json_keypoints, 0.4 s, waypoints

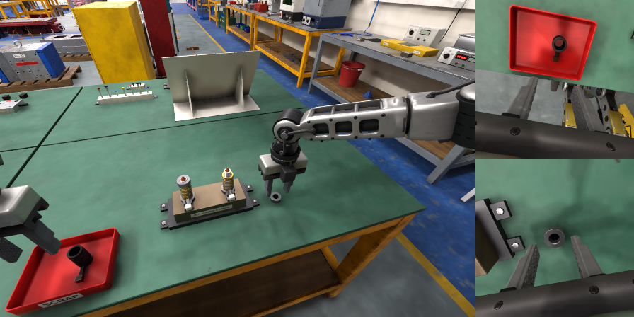R 463 -220 844, 0 0 -100, 2 -100 0, 46. L 354 269 956, 0 0 -100, -2 -100 0, 48. Base. Camera 122 -20 1286, 74 -18 -65, -24 -97 0
{"right": {"points": [463.4, -219.8, 964.5, 462.4, -186.8, 844.5, 463.7, -252.6, 844.4]}, "left": {"points": [353.4, 269.6, 1075.8, 353.3, 235.6, 955.8, 354.4, 303.1, 955.7]}, "base": [0.0, 0.0, 0.000]}

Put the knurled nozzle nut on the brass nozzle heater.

{"right": {"points": [465.1, -219.6, 934.5, 464.3, -186.6, 814.6, 465.7, -252.4, 814.5]}, "base": [-0.1, 0.0, 0.000]}
